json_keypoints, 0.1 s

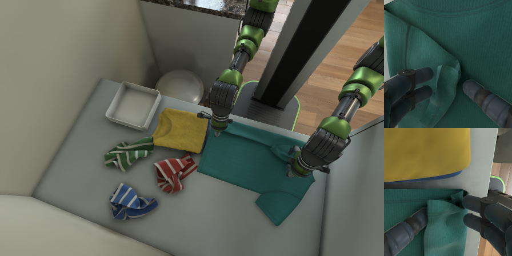R 488 -217 31, -30 -8 -95, -92 -25 31, 33, tips 0 -26 145, 12 24 146, -12 24 146. L 520 101 33, -34 -2 -94, 94 5 -34, 33, tips 0 26 145, 12 -25 146, -12 -25 146. Base. Camera 829 -139 831, -32 -20 -93, -43 90 -5
{"right": {"points": [523.4, -207.6, 145.2, 512.2, -210.7, 22.8, 463.4, -224.0, 39.1], "thumb": [0.0, -25.9, 145.3], "index": [11.5, 24.3, 146.3], "middle": [-11.5, 24.4, 146.1]}, "left": {"points": [560.8, 102.8, 145.7, 545.3, 102.1, 23.7, 495.1, 99.3, 41.8], "thumb": [0.0, 25.8, 145.2], "index": [11.5, -24.6, 146.4], "middle": [-11.5, -24.8, 146.3]}, "base": [0.0, 0.0, 0.000]}

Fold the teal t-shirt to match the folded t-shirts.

{"right": {"points": [521.6, -208.0, 147.8, 519.2, -209.1, 24.1, 462.7, -224.4, 40.2], "thumb": [0.0, -29.5, 145.9], "index": [11.5, 28.3, 146.3], "middle": [-11.5, 29.0, 146.6]}, "left": {"points": [561.0, 103.7, 147.9, 555.9, 103.5, 24.1, 497.3, 99.3, 41.8], "thumb": [0.0, 29.8, 145.2], "index": [11.5, -28.4, 146.8], "middle": [-11.5, -28.6, 147.0]}}
